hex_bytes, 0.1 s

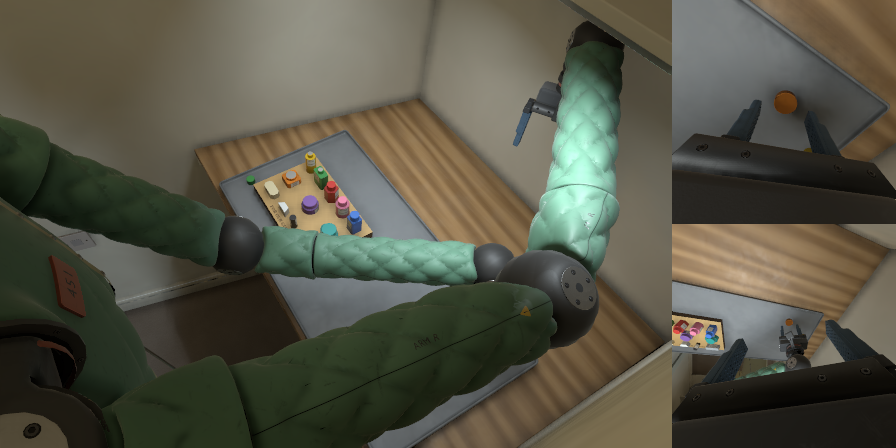R 412 718 677, -11 96 -24, 85 -3 -52, 110. L 288 1021 468, -1 100 0, 74 1 -67, 62. Camera 1085, -1 82 57, 100 1 0

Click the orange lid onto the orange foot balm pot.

7FF80180080080080000080080C840800800800708
